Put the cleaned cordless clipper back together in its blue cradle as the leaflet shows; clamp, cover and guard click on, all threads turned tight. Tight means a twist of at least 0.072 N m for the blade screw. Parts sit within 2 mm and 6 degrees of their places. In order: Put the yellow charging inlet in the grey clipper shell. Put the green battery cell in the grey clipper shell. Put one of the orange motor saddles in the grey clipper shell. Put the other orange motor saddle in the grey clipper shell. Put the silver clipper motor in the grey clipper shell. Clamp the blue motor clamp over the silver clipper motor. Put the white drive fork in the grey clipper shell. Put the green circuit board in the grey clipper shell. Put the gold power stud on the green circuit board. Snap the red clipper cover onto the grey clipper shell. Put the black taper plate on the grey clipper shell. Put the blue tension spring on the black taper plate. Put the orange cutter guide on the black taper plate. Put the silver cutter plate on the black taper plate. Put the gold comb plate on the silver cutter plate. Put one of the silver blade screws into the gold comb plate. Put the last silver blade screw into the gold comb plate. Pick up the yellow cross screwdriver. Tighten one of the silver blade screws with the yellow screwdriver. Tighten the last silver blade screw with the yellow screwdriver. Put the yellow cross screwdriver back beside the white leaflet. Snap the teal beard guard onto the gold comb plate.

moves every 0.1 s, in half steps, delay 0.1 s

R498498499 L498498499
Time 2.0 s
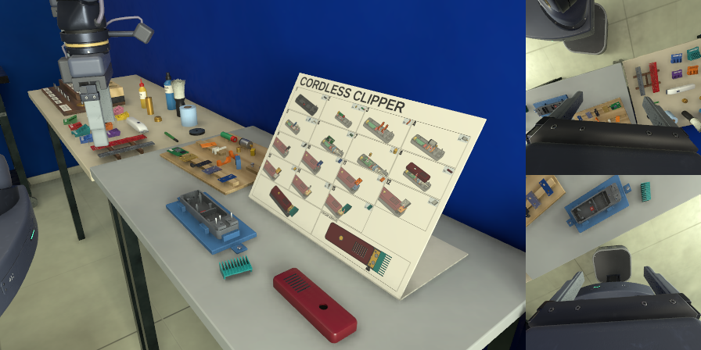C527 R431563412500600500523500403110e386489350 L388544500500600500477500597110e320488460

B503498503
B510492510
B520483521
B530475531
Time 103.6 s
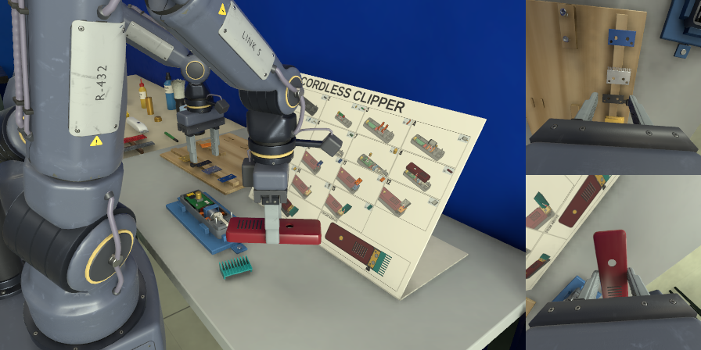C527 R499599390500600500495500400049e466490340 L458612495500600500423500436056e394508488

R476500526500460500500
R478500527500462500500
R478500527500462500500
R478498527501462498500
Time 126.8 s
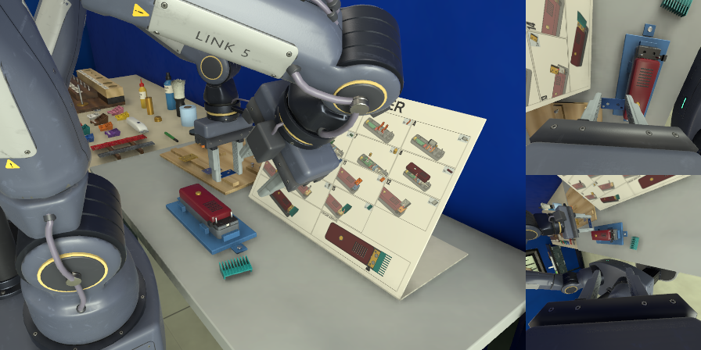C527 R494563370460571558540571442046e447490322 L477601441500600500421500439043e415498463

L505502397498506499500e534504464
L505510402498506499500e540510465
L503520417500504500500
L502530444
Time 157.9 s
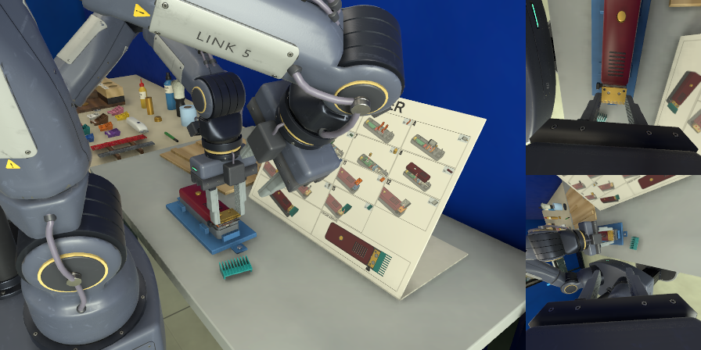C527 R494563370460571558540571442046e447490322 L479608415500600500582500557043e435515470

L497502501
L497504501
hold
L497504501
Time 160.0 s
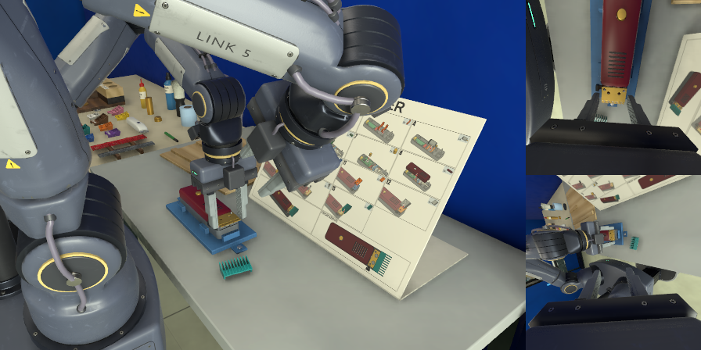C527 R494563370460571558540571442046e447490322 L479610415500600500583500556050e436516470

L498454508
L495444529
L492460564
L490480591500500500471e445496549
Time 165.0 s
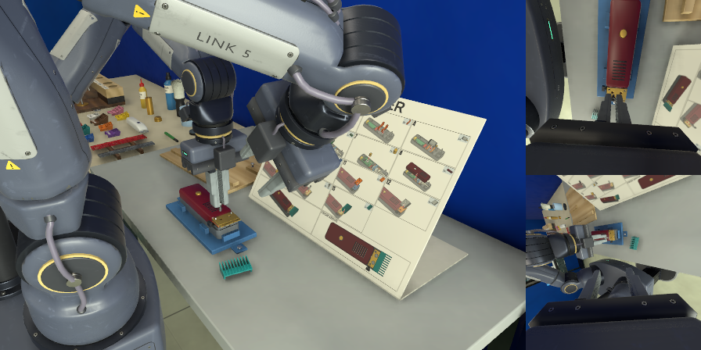C527 R494563370460571558540571442046e447491322 L475602416500600501583500556008e430512472

hold
L497498501
hold
hold
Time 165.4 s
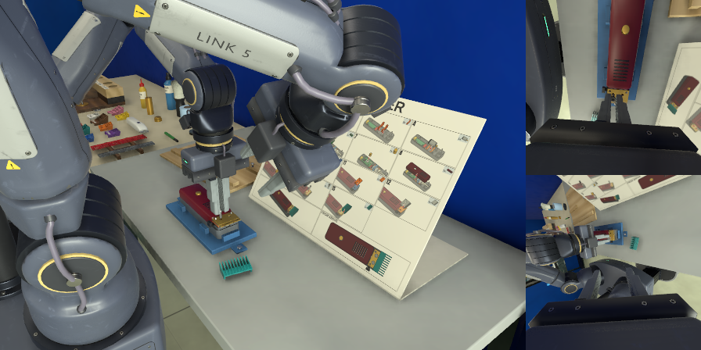C527 R494563370460571558540571442046e447491322 L475605416500600500583500556008e431513471

hold
hold
L499500502
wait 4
L497500501498498499500
hold
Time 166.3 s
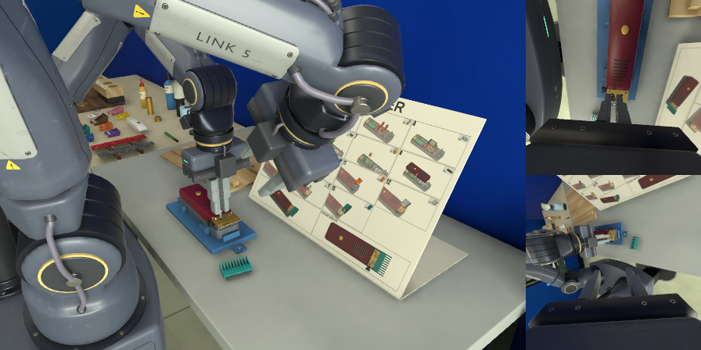C527 R494563370460571558540571442046e447491322 L475605416500600500583500556008e431513472

L497502501498500499500
L497504501
hold
L497504501
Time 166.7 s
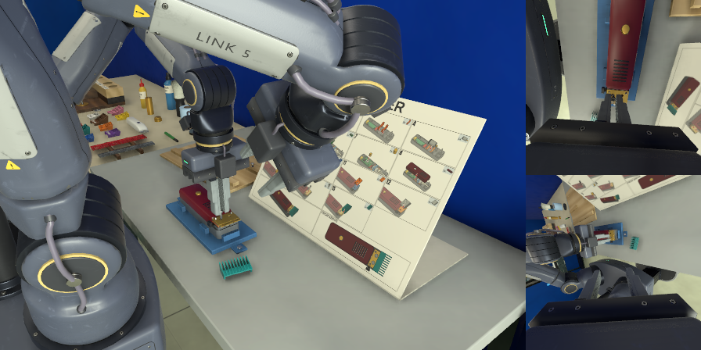C527 R494563370460571558540571442046e447491322 L475605416500600499583500556008e431513472

L497506501
L496508500
L497498501
hold
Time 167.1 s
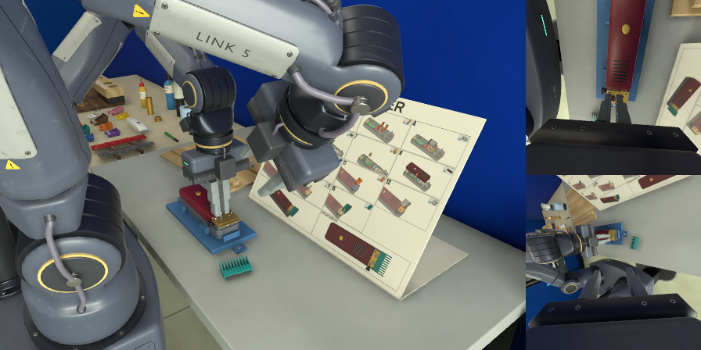C527 R494563370460571558540571442046e447490322 L475606416501600499583500556008e431513472

L498498499
hold
hold
hold
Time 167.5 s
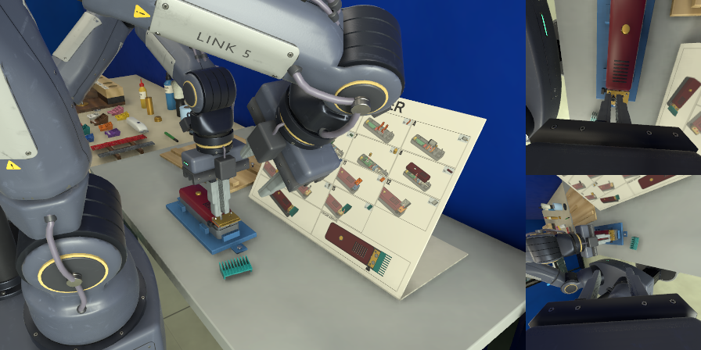C527 R494563370460571558540571442046e447491322 L475606416500600499583500556008e431513472

hold
L497500501
L496500500502500501500
hold
L498500499
L497502501
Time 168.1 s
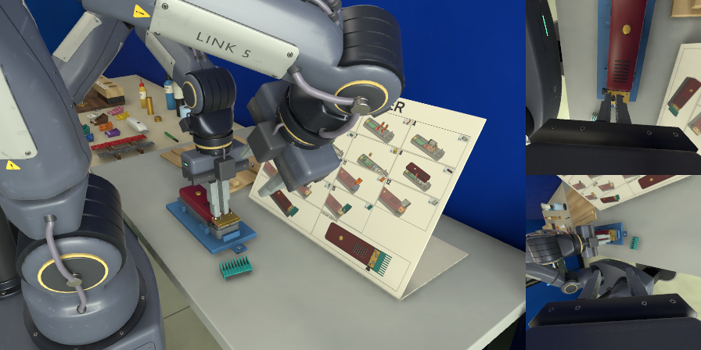C527 R494563370460571558540571442046e447491322 L475606416500600500583500556008e432513472

L499502502
L499504502
L498506499
L497508498
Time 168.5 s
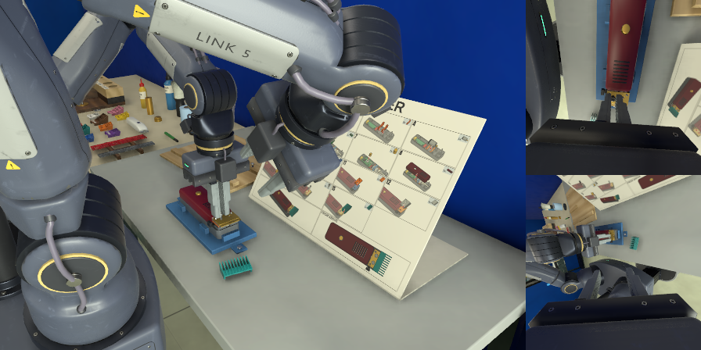C527 R494563370460571558540571442046e447491322 L475607416500600500583500556008e432514472

L497508501
L497504501
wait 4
L496500500
hold
hold
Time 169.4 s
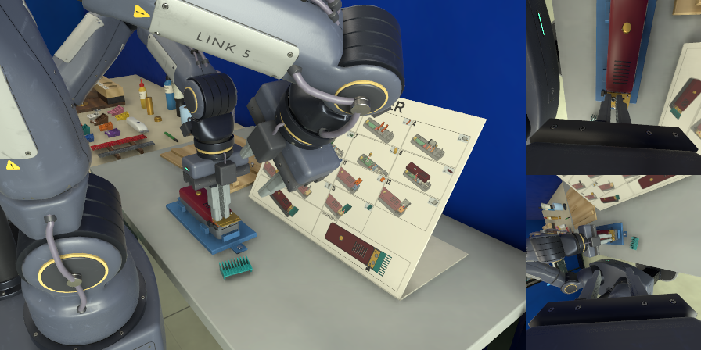C527 R494563370460571558540571442046e447491322 L475608416500600500583500556008e433514472

L496500500500500500510
L496500500500500500506
hold
hold
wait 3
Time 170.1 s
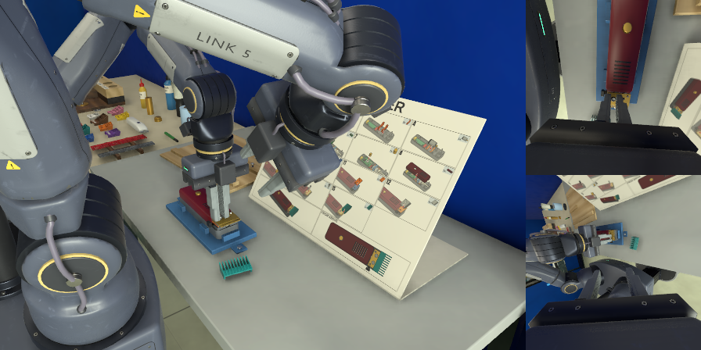C527 R494563370460571558540571442046e447491322 L475608416500600500583500556014e433514472

hold
hold
L500482504
L501454514500498500500
L506448542500492500500
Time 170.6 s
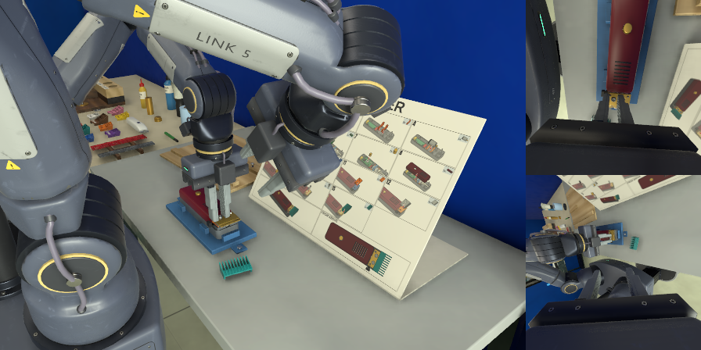C527 R494563370460571558540571442046e447491322 L475607416500600500583500556014e432514472

L510468577500484500507
L514490597500480500500
L517498606500478500500
L517500606501478498500e465508538
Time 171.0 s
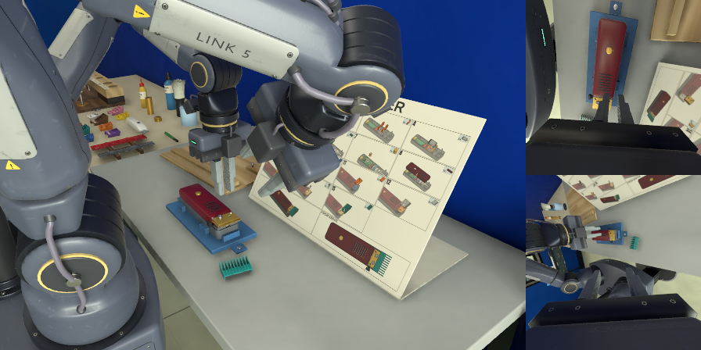C527 R494563370460571558540571442046e447491322 L478600430500600500577500564014e423511477

L515500605501478498500
L516502607501478498500
L514502602500480500500
L515502605502480501500
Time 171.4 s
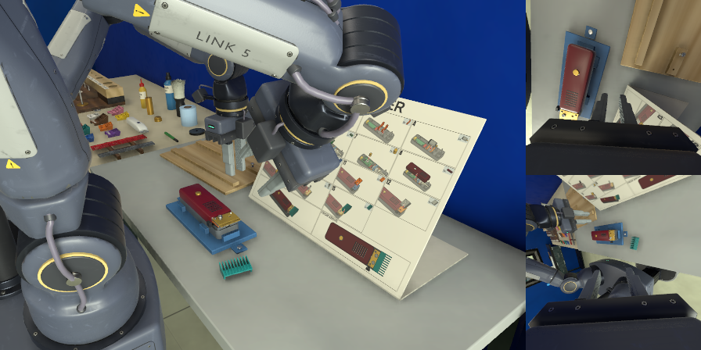C527 R494563370460571558540571442046e447490322 L482601452500600500566500575021e416513484

L516502603502480501500
L517502601500480500500
L516502603501478498500
L514516595501480498500e500530525
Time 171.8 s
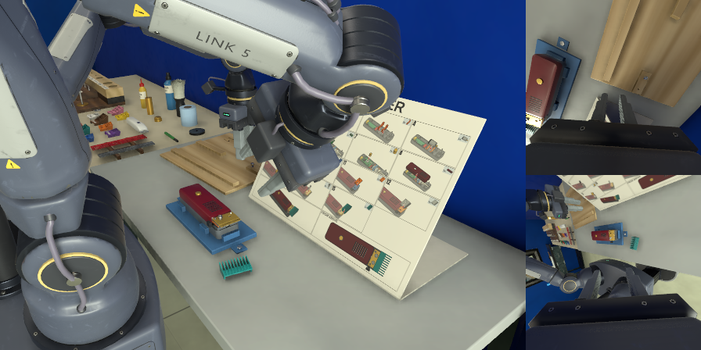C527 R494563370460571558540571442046e447490322 L486601474500600500554501584021e414516489

L512534578501484498500
L507546550500490500500
L503546520
L499532502
